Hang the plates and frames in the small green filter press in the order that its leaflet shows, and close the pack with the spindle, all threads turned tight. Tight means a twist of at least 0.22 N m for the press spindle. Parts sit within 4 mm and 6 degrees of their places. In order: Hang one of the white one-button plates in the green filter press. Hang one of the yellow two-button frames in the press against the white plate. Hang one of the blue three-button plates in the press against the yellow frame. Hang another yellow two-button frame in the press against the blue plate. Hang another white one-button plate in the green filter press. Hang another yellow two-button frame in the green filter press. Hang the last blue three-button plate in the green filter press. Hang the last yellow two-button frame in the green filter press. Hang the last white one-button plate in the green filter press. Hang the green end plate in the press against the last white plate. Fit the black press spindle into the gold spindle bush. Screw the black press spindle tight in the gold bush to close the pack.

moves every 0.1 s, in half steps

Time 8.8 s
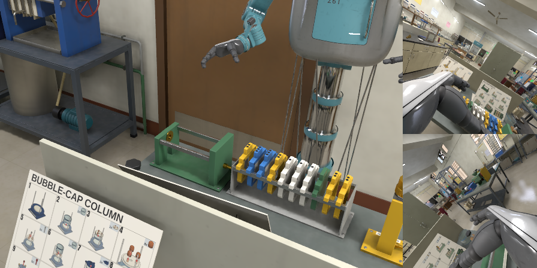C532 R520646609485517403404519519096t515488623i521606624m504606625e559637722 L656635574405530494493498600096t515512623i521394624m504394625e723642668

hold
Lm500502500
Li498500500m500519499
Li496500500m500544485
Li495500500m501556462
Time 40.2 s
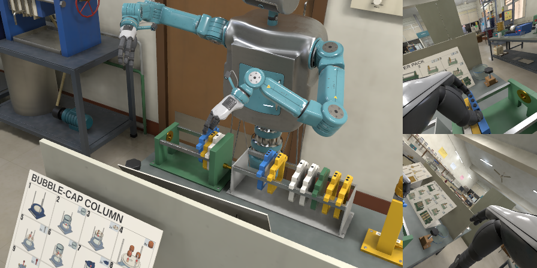C532 R439650611497588452494452412096t515488623i521606624m504606625e450639723 L512691568460590516550507586024t516480624i515426625m506456563e610676565

L503538499e514514504
L503528499
L503514499
hold
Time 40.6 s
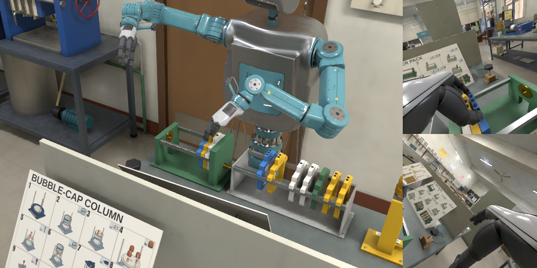C532 R439650611497588452494452412096t515488623i521606624m504606625e450639723 L512696568460590516550507586024t517480624i515426625m506456563e612679566

hold
Lt500491499i501509499
Lt500497500i500503500
L500502500499500497500t500501500i500499500
Lt500502500i500499500
Lt500502500i500498500
L500498500498500499500t500503500i500498500
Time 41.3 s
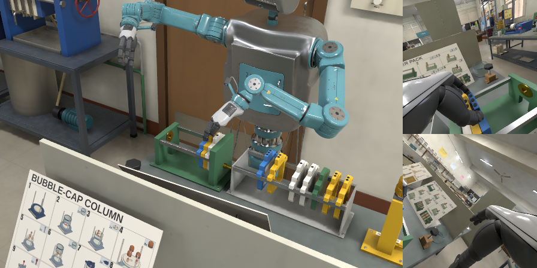C532 R439650611497588452494452412096t515488623i521606624m504606625e450639723 L512696568461591516550507586026t518481625i515424625m506456563e612679566

L503482499t499507500i500495500m500500502
L509466493t498507500i500496500m500501506
L536464476t498504500m500500506
L565474460m500500506
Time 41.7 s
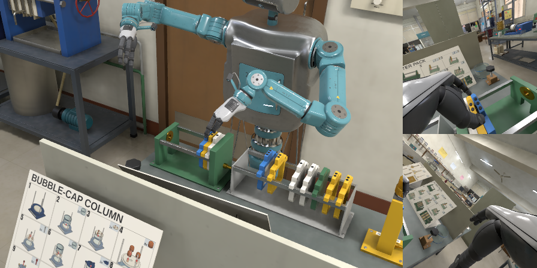C532 R439650611497588452494452412096t515488623i521606624m504606625e450639723 L516691566461591515550507586035t516487625i515419625m506456568e614676564

L584488451m500500505
L587496450m500501504e597486496
L587500448m500500503e599482503
L587500448e597482511
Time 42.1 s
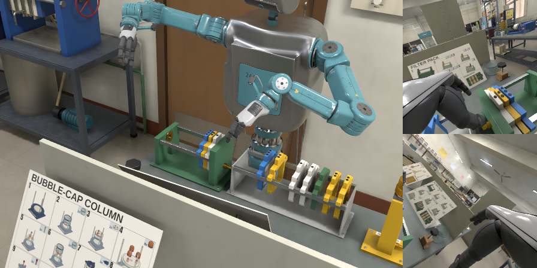C532 R439650611497588452494452412096t515488623i521606624m504606625e450639723 L534689556461591515550508586035t516488625i515419625m506457573e634673564

L587500448
L588500447
L588500447
L587502448
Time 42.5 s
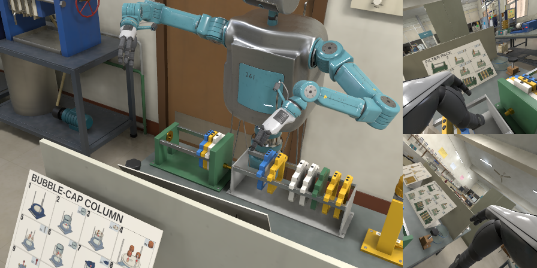C532 R439650611497588452494452412096t515488623i521606624m504606625e450639723 L551689546461591515550508586035t516488625i515419625m506456574e654669569

L581510452
L570522458
L544532473
L518534488
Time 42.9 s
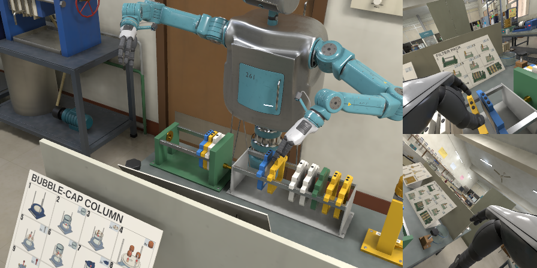C532 R439650611497588452494452412096t515488623i521606624m504606625e450639723 L567693536461591515550508586035t516488625i515419625m506456574e666665575

L503524497
hold
hold
hold
Lt499497500i501503500
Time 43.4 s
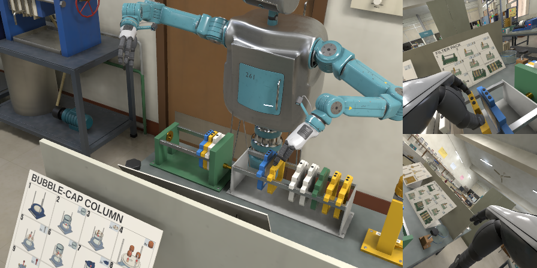C532 R439650611497588452494452412096t515488623i521606624m504606625e450639723 L568696536461591515550507586035t516488625i515419625m506456574e667666576

Lt499495500i501505500
Li500505500
Li500505500
Lt499496500i500505500
Lt499496500i500501500
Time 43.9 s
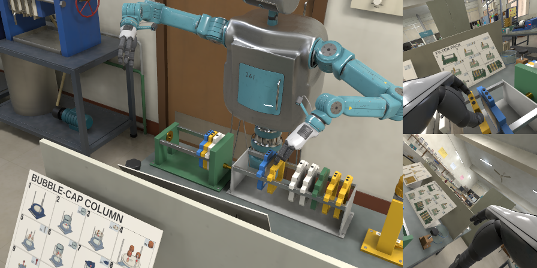C532 R439650611497588452494452412096t515488623i521606624m504606625e450639723 L568696536461591515550507586029t516484625i515424626m506456574e667666576

Lt499495500
Lt499495500
Lt499495500
Lt499497499i500504499
Lt499494499i501509499m500500498
L500502500t500490498i502514498m500500497
L500498500t500489498
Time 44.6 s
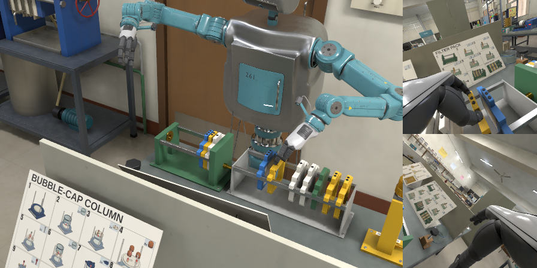C532 R439650611497588452494452412096t515488623i521606624m504606625e450639723 L568696536461591515550507586024t516480625i515425625m506456572e667666576

L500480500t500488498i501513498m500500497
L500454500t500489498i501510498m500500497
L500424500t500493499i500506499m500500497
L500402500m500500497
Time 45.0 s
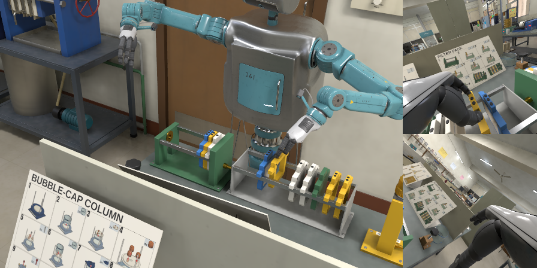C532 R439650611497588452494452412096t515488623i521606624m504606625e450639723 L568690536461591515550507586024t516480625i516426625m506456569e666664574

L498392499i500507499m500500497e478470480
L497392501t501491499i501509499m500500497
L485400509t501490498i501510498m500500497
L468410519t501489498i501512498
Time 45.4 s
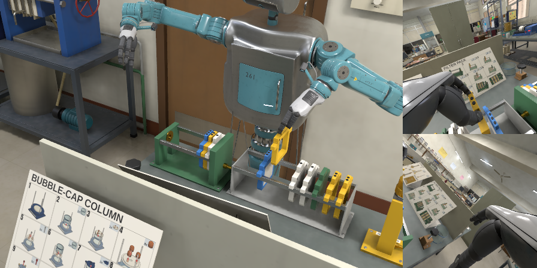C532 R439650611497588452494452412096t515488623i521606624m504606625e450639723 L567665536461591515550507586024t516480625i515426625m506456565e660658569

L442440534t501487498i501513498m500499498
L419470546i501512498
L410490553
L409496555m500500499
